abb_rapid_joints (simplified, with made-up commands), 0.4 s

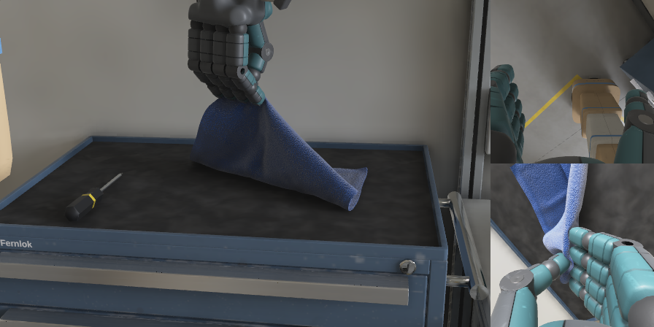R joints -14 90 92 85 -74 -103, 350 -664 164, 3 -8 -100, -22 97 -8, 0, tips 0 -17 179, 43 6 183, 14 6 183, -14 6 183, -43 6 183. L joints 49 13 57 15 -104 97, 652 241 98, 0 0 -100, 0 -100 0, 156, tips 0 97 180, 43 -93 183, 14 -93 183, -14 -93 183, -43 -93 183. Torso joints 728. Camera -586 -41 407, 79 -53 -32, -57 -82 -3
T_ROB_R: MoveAbsJ [-14.3,90.3,92.3,85.4,-74.4,-103.4], v10, fine, tool0;
T_ROB_R: g_MoveTo 0.0;
T_ROB_R: Set_thumb [0.0,-16.8,179.4];
T_ROB_R: Set_index [42.7,6.4,183.1];
T_ROB_R: Set_middle [14.2,6.4,183.1];
T_ROB_R: Set_ring [-14.2,6.4,183.1];
T_ROB_R: Set_little [-42.7,6.3,183.1];
T_ROB_L: MoveAbsJ [49.2,13.0,56.8,14.9,-104.5,97.1], v10, fine, tool0;
T_ROB_L: g_MoveTo 156.4;
T_ROB_L: Set_thumb [0.0,96.6,180.2];
T_ROB_L: Set_index [42.7,-93.4,183.4];
T_ROB_L: Set_middle [14.2,-93.4,183.4];
T_ROB_L: Set_ring [-14.2,-93.4,183.4];
T_ROB_L: Set_little [-42.7,-93.4,183.4];
Set_torso [728.5];

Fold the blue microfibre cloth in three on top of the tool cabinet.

T_ROB_R: MoveAbsJ [-8.8,87.6,86.1,83.0,-80.1,-101.6], v100, fine, tool0;
T_ROB_R: Set_thumb [0.0,10.6,165.4];
T_ROB_R: Set_index [42.7,-4.9,177.7];
T_ROB_R: Set_middle [14.2,-4.9,177.7];
T_ROB_R: Set_ring [-14.2,-4.9,177.7];
T_ROB_R: Set_little [-42.7,-4.9,177.7];
T_ROB_L: MoveAbsJ [49.2,13.1,56.9,15.0,-104.5,97.1], v10, fine, tool0;
